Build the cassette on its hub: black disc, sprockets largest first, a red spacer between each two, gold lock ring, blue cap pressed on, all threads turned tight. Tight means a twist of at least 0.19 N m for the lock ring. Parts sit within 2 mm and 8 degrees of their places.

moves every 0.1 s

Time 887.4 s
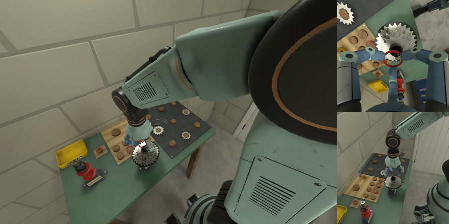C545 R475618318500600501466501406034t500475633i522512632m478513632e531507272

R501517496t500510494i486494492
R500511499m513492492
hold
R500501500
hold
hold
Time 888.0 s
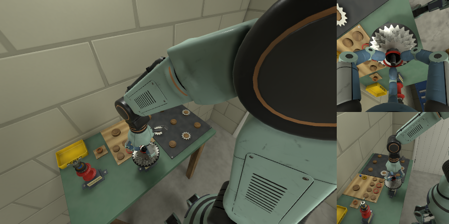C545 R475623317500600501466501406034t500475633i522512632m478513632e529508274

R500501500
R500503500
R500504500
R500504500
R500503500
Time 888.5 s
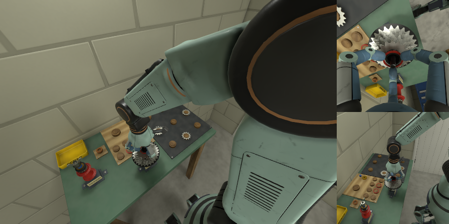C545 R476625317501600501466501406034t500475633i522512632m478513632e529508274

R500504500
R500505500
R500505500
R500504500
R500503500
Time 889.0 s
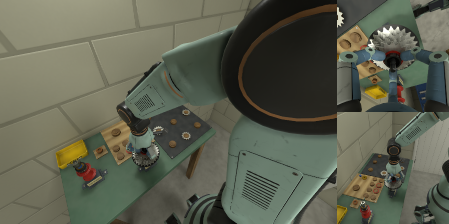C545 R476627317500600501466501406034t500475633i522512632m478513632e528509275

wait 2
Ri485495492
hold
R500500500500499500500t500508495i489496494m510493494
Rt500503498i496499498m504498498
R500500500500499500500t500499500i501500500m499500500
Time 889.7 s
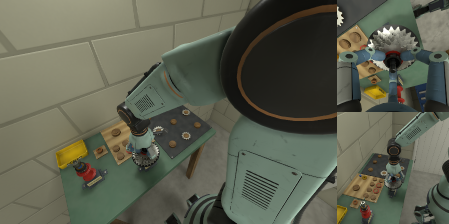C545 R476627317500600501467501405034t500475632i522512632m478513632e527509275

Rt500496500i503502500m497502500
R500499500500501500500t500494500i505503500m495503500
R500496500t500491505i514508512m486508512
R500492501t500488512i511506512m487507513
R500486504t500489511i509506510
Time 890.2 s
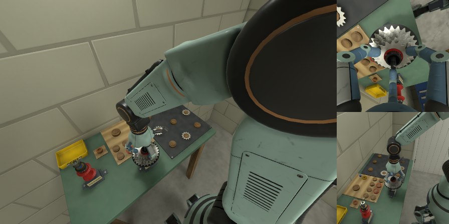C545 R476624317500600501467501406062t500463641i534519643m465520643e528508275

R502485510i507504505m494503505
R505492525t500497502i503502502m499501501
R508502540t500499500i501500500
R510513548i499499500
R511519549500499500500t500499500
